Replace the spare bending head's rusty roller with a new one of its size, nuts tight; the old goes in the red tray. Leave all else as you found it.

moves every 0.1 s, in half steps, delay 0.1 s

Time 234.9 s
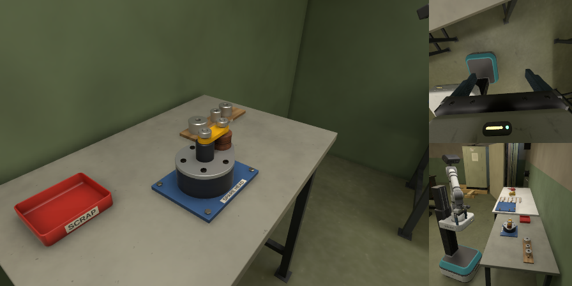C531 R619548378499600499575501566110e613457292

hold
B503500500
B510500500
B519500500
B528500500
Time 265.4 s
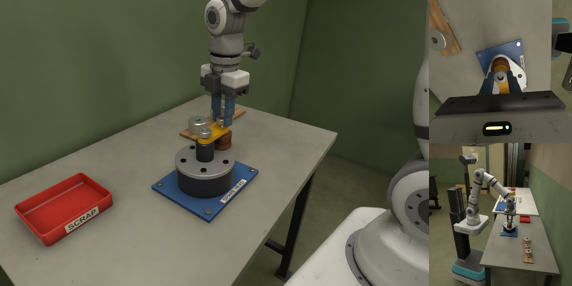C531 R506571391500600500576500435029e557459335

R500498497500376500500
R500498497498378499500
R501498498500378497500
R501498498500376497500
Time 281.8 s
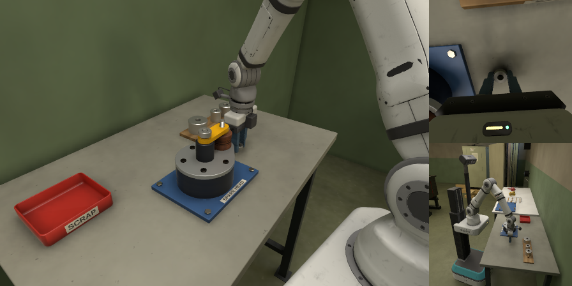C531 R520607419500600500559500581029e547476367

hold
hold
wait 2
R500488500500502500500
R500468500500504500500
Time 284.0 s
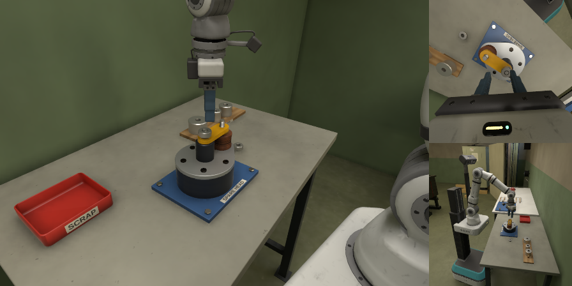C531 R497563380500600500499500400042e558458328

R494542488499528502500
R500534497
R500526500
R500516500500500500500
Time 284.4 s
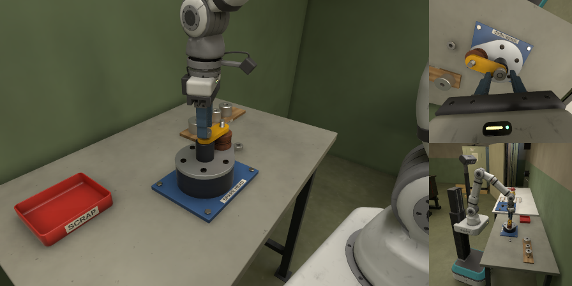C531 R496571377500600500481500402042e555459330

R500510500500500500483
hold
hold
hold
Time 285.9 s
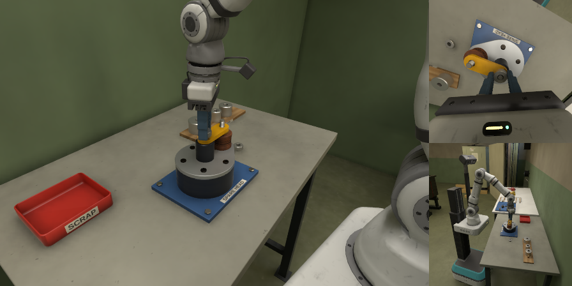C531 R496573378500600500493500400029e554459331

R501500498501378498500
R501500498501378498500
R501500498501378498500
R500500500501378498500
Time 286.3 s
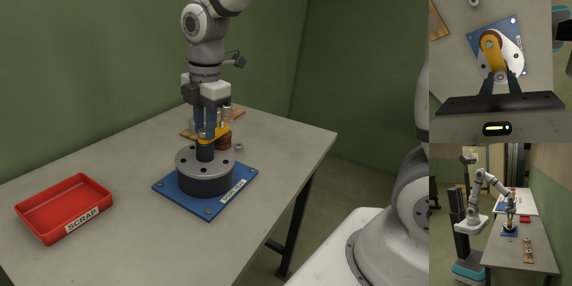C531 R496573378500600500572500431029e554459331

R500500500501378498500
R500500500500378497500
R500500500500378497500
R500500500501378498500
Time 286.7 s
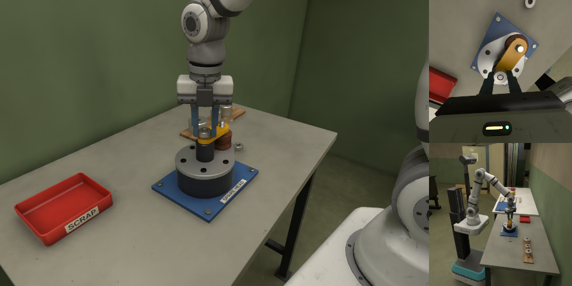C531 R496573378500600500599500512029e554459331

R500500500501378498500
R500500500501378498500
R498498499501378498500
R498500499501378498500
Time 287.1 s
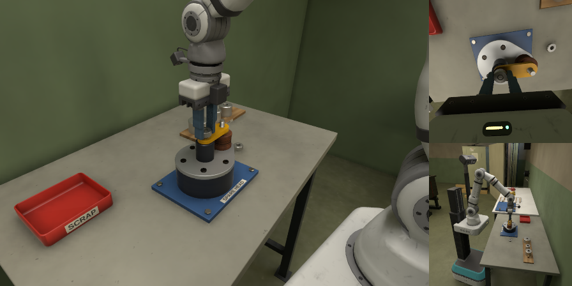C531 R496573378499600499554501584029e554459331

R498500499501378498500
R498500499503378500500
R498500499503378500500
R498500499503378500500
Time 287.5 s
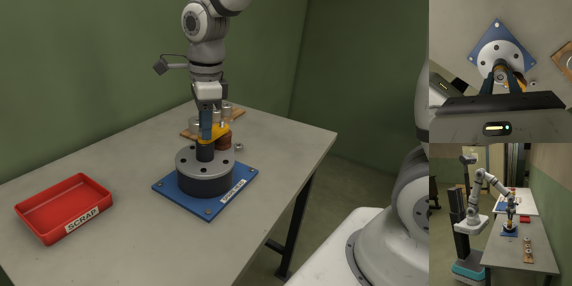C531 R496572378500600499470501595029e554459331

R498500499501378498500
R500498497501378498500
R500498497500378500500
R500498497500378500500
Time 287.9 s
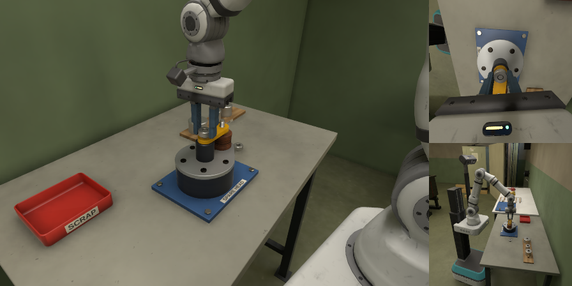C531 R496572378500600500407500537029e554459331

R500498497500384500510
R500500497500416500507
hold
R501498498500532500500
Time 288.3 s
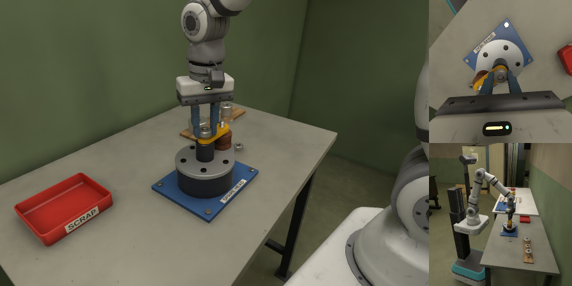C531 R496572378500600500408500462031e554459331

R500498500500590500500
R500500500500618500500
R500500500500624500500
R500500500500624500500
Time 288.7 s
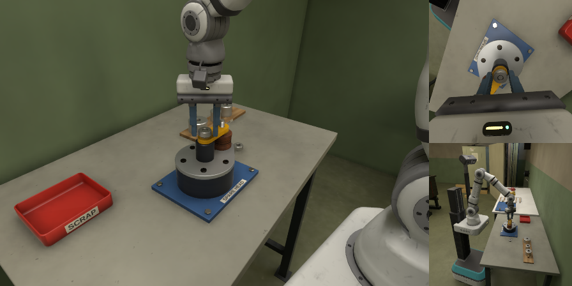C531 R496572377500600500400500509036e554459331

R500500500499624502500
R500500500499624502500
R502500501500624500500
R500498500500624500500
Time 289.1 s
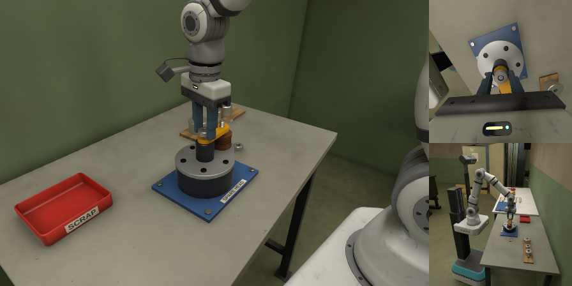C531 R496572378500600500445500584036e554459331

R500500500500624500500
R500500500499624502500
R500500500499624502500
R500500500500624500500
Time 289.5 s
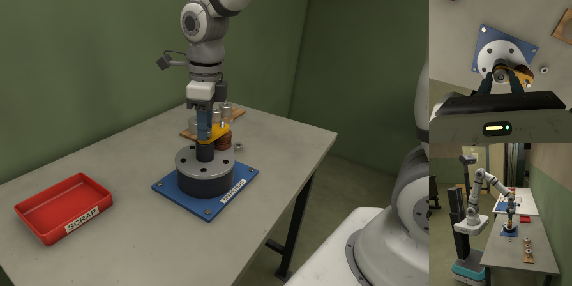C531 R496572378500600500531500595036e554459331

R500500500500624500500
R500500500500622500500
R500498500499622502500
R500498500500624503500
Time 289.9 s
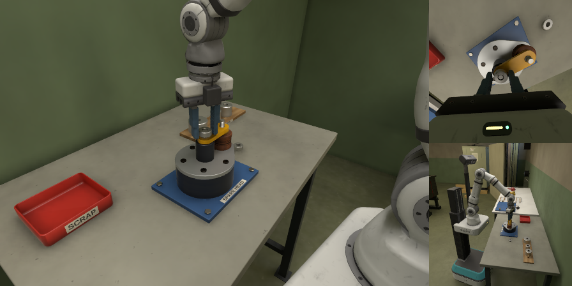C531 R496572378500600500594500535036e554459331

R500500500502624501500
R501500498500624500500
R500500500499624502500
R500500500499624502500
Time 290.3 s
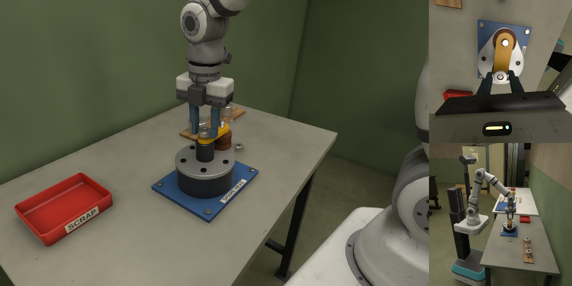C531 R496572377500600500586500449036e554459331

R500500500499624502500
R500500500500624500500
R500500500500616500489
R500500500500574500500
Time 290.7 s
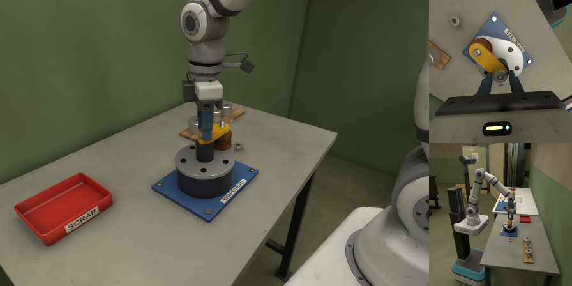C531 R496572378500600500514500401036e554459331

R500500500502528501500
hold
R501498498500500500500
hold
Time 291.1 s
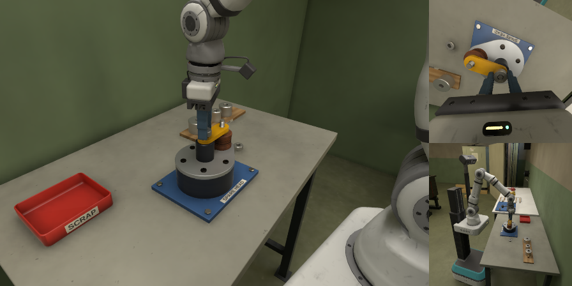C531 R496572378500600500481500402029e554459331

hold
R501498498500450500500
R501498498500402500500
R501498498501380498500
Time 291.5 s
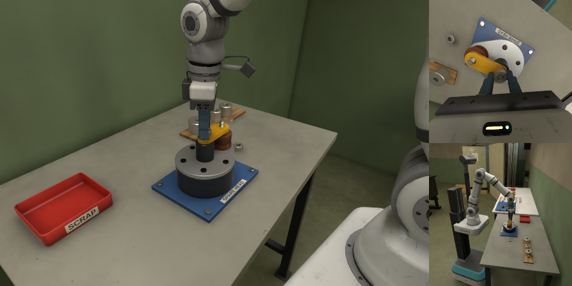C531 R496572378500600500503500400029e554459331

R501498498501378498500
R501498498501378498500
R501498498501378498500
R500498500501378498500
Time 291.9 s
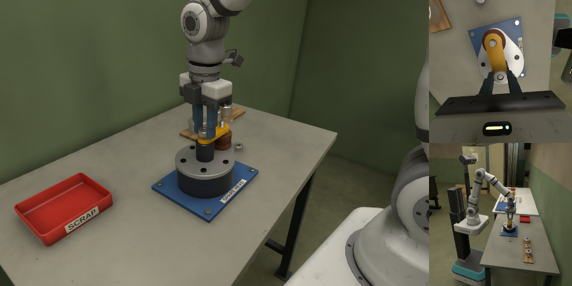C531 R496572378500600500579500439029e554459331

R500498500500378497500
R500498500500378497500
R500498500500378497500
R500498500500378500500
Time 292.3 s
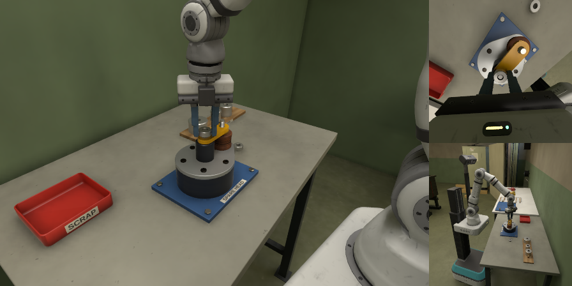C531 R496572378500600500598500522029e554459331

R500498500501378498500
R500498500501378498500
R498498499501378498500
R498498499501378498500
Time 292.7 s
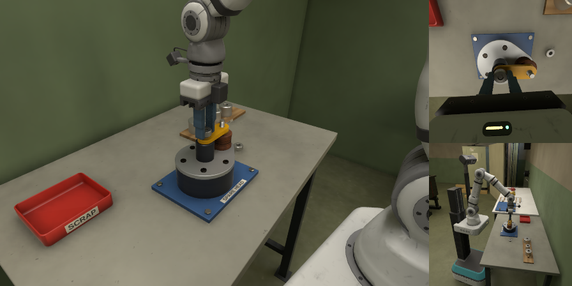C531 R496572378500600500545500589029e554459331

R498498499501378498500
R498498499501378498500
R498498499500378500500
R498498499500378500500
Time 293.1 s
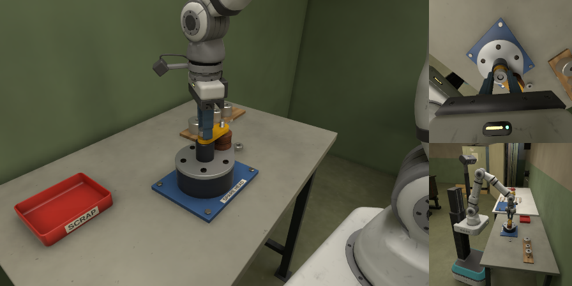C531 R496572378500600500460500592029e554459331

R498498499500378500500
R500498497501378498500
R500498497501378498500
R500498497500378500500
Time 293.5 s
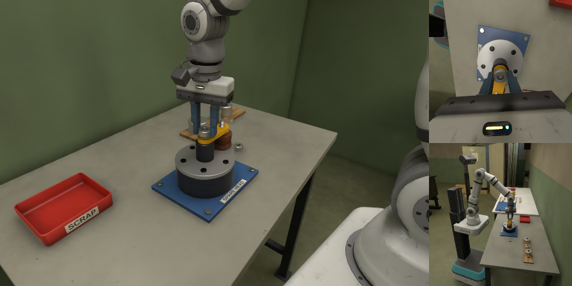C531 R496572378500600500404500527029e554459331

R500498497498384499510
R500498497498416499507
R500500497500462500500
R501500498500532500500
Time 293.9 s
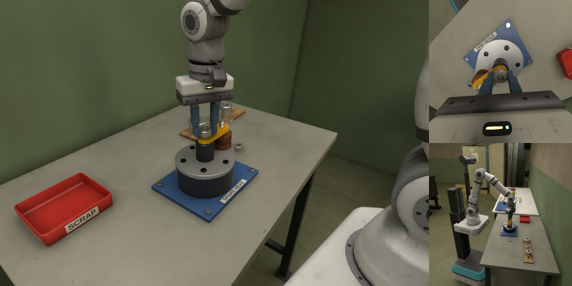C531 R496572378500600500409500459035e554459331

R500500500500590500500
R500500500500618500500
R500500500499624502500
R500500500499624502500
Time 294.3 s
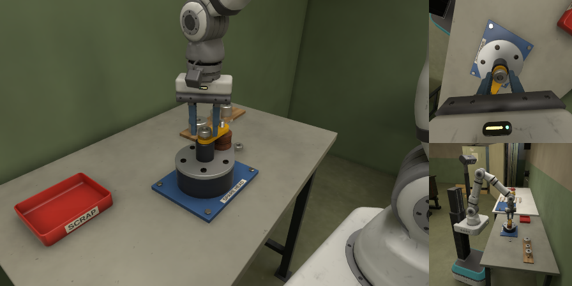C531 R496572377500600500402500520036e554459331

R502498501500624500500
R500500500500624500500
R500500500500624500500
R501500498499624502500
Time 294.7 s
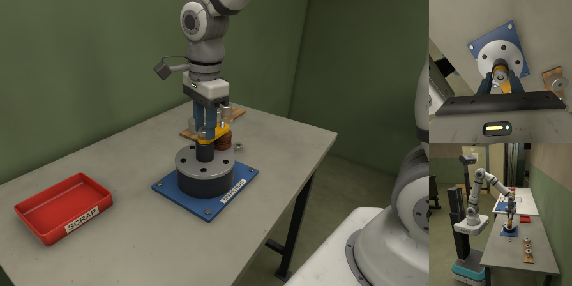C531 R496572378500600500455500589036e554459331

R500498500499624502500
R500498500500624500500
R500500500500624500500
R500500500500624500500
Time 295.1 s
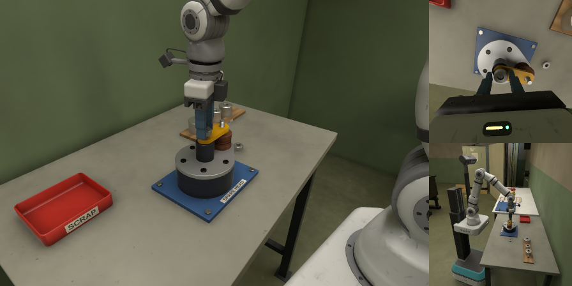C531 R496572378500600500542500591036e554459331

R500500500499624502500
R500500500499624502500
R500500500500624500500
R501500498500622500500
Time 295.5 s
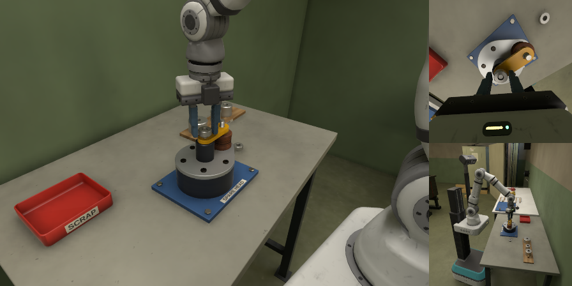C531 R496572378500600500597500524036e554459331

R500500500502622501500
R500500500500624503500
R500498500499624502500
R500500500499624502500
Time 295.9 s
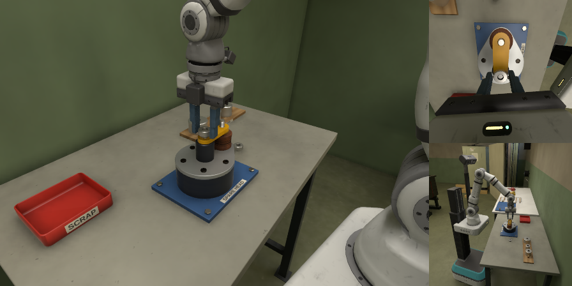C531 R496572378500600500580500440036e554459330

R500500500500624500500
R501500498500624500500
R500498500500616500489
R500500500502574501500
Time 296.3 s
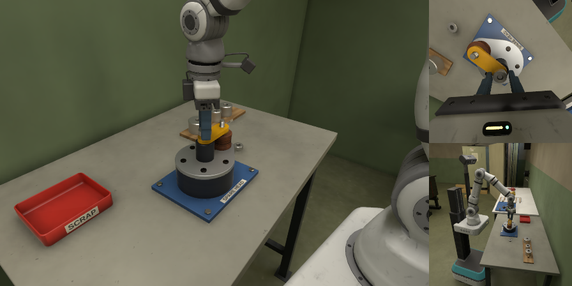C531 R496572377500600500503500400036e554459331

R500500500502528501500
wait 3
R501498498500500500495
hold
hold
R501498498498450499500
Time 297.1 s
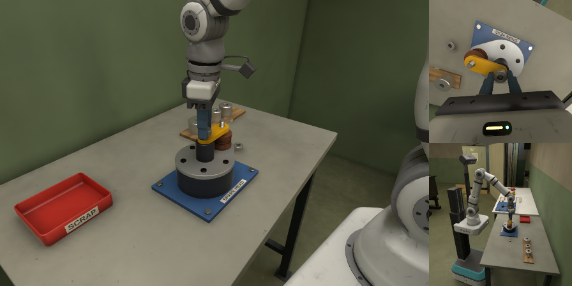C531 R496572378500600500481500402029e554459330

R501498498498402499500
R501498498500380500500
R501498498500378500500
R501498498501378498500
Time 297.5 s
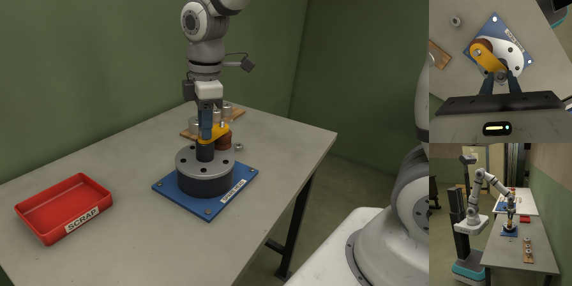C531 R496572378500600500535500406029e554459330

R501498498501378498500
R500498500501378498500
R500498500500378497500
R500498500500378497500
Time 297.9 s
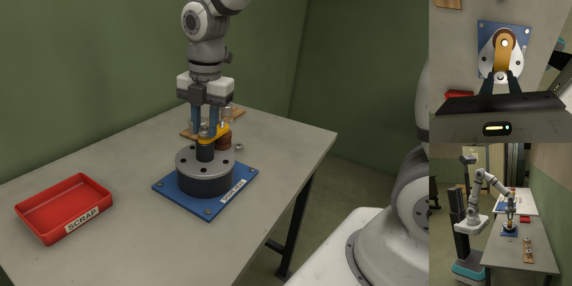C531 R496572378500600500595500468029e554459330

R500498500501378498500
R500498500501378498500
R500498500501378498500
R500498500501378498500
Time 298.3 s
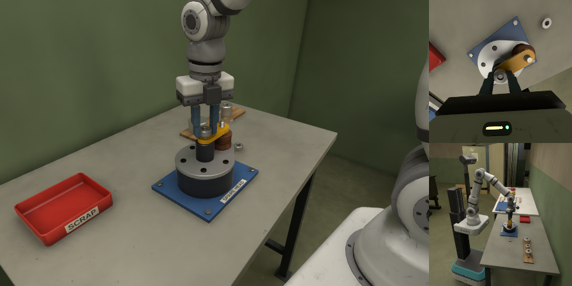C531 R496572378500600500585500553029e554459330

R498498499501378498500
R498498499501378498500
R498498499501378498500
R498498499501378498500
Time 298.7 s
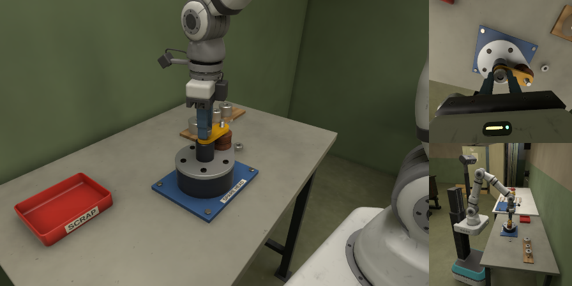C531 R496572378500600500514500599029e554459330

R498498499501378498500
R498498499500378500500
R498498499500378500500
R500498497500378500500
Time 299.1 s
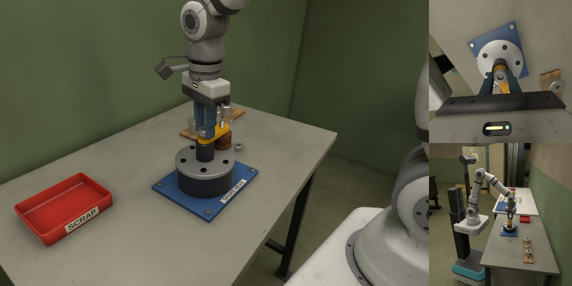C531 R496572378500600500432500574029e554459331

R500498497500378500500
R500498497501378498500
R500498497501384498510
R500498497500416500507
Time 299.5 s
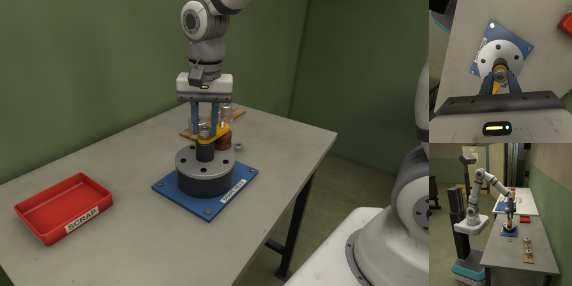C531 R496572378500600500400500495029e554459330

hold
R500500500500532500500
R502500501500590500500
R500500500500618500500
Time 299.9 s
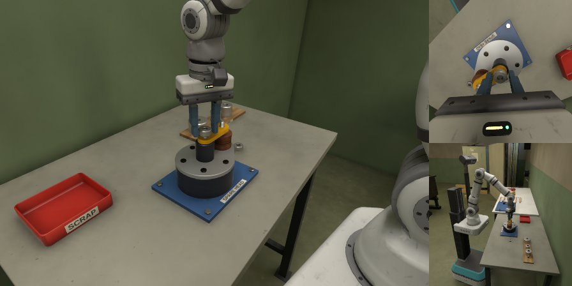C531 R496571378500600500405500468036e555459330

R500500500499624502500
R500500500499624502500
R502500501500624500500
R501500498500624500500
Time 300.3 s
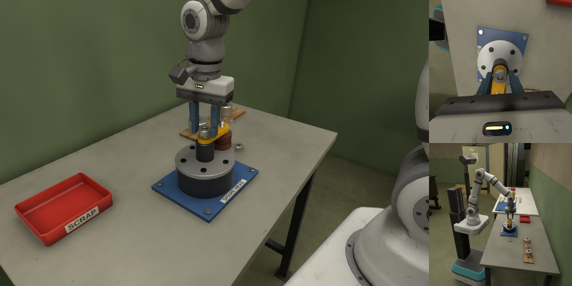C531 R496572378500600500414500552036e555459330

R500500500499624502500
R500500500499624502500
R500500500500624500500
R500500500500624500500
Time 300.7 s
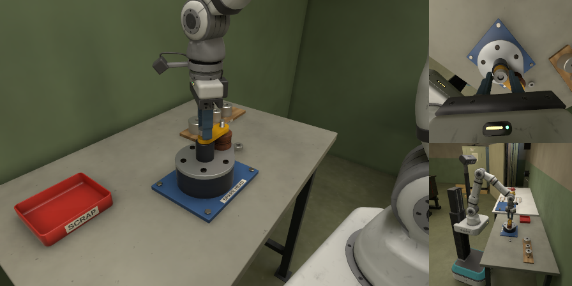C531 R496572378500600500487500599036e555459330

R500498500499624502500
R500498500499624502500
R500500500500622500500
R500500500500622500500
